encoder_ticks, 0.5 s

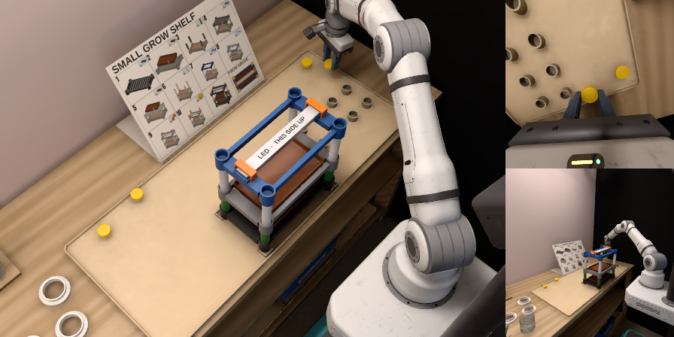R joints 33 54 68 0 58 72, 632 -371 85, 0 0 -100, 97 -26 0, 31. Torso joints 481. Base. Camera -27 625 1286, 39 -40 -83, -71 -70 0
2423,2657,2818,2049,2713,2865,31,481,0,0,2048

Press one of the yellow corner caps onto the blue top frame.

2395,2459,3035,2049,2696,2893,19,481,0,0,2048
